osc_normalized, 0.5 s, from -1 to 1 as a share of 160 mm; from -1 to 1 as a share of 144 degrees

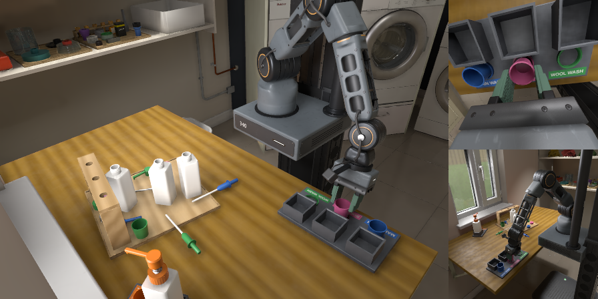R 239 405 66, 25 2 -97, 7 -100 0, 39. Base. Camera 849 693 647, -51 -66 -55, -77 64 -5

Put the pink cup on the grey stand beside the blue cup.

[0.001, 0.002, -0.057, -0.001, 0.000, 0.000, -0.07, 0.000, 0.000, 0.000]
